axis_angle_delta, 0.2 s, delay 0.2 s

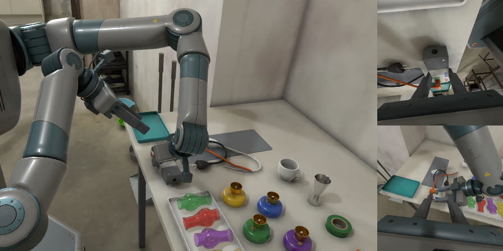R 431 262 180, 37 59 -72, 85 -53 1, 49. L 467 337 23, -54 39 -74, -58 -81 0, 50. Camera 901 -348 648, -40 76 -52, 86 50 8

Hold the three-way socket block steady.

right position: -1.1 6.2 -5.0; rotation: -0.61 0.45 -0.65 6.8
left position: 0.0 0.0 -0.4; rotation: -0.34 -0.79 -0.51 0.1; gripper: 3.9
